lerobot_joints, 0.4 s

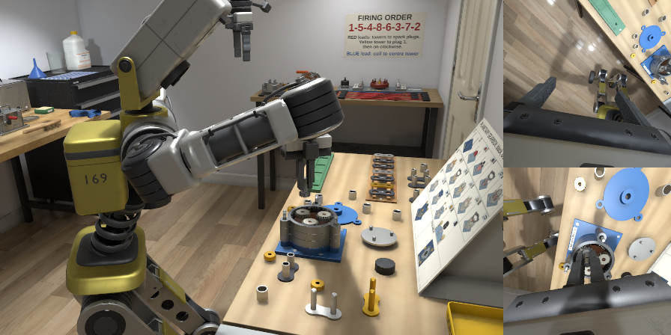R joints 115 24 -105 104 -68 81 -15, 397 -55 962, 0 0 -100, 100 -1 0, 11. L joints -10 133 42 84 134 -115 24, 339 340 1229, 0 0 -100, 0 -100 0, 110. Torso joints 342. Base. Camera 54 -972 1366, 21 91 -35, 97 -24 -3
{"right_j1.pos": 115.2, "right_j2.pos": 24.1, "right_j3.pos": -105.4, "right_j4.pos": 103.9, "right_j5.pos": -68.4, "right_j6.pos": 80.5, "right_j7.pos": -14.7, "right_grip.pos": 10, "left_j1.pos": -9.7, "left_j2.pos": 132.8, "left_j3.pos": 41.9, "left_j4.pos": 83.8, "left_j5.pos": 133.9, "left_j6.pos": -115.3, "left_j7.pos": 24.4, "left_grip.pos": 100, "t1.pos": 342.3, "forward.pos": 0.0, "left.pos": 0.0, "turn_left.pos": 0.0}

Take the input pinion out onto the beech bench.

{"right_j1.pos": 110.6, "right_j2.pos": 10.4, "right_j3.pos": -107.1, "right_j4.pos": 97.0, "right_j5.pos": -70.6, "right_j6.pos": 75.0, "right_j7.pos": -8.6, "right_grip.pos": 7, "left_j1.pos": -9.7, "left_j2.pos": 132.8, "left_j3.pos": 41.9, "left_j4.pos": 83.8, "left_j5.pos": 133.9, "left_j6.pos": -115.3, "left_j7.pos": 24.4, "left_grip.pos": 100, "t1.pos": 342.3, "forward.pos": -0.2, "left.pos": 0.0, "turn_left.pos": 0.0}
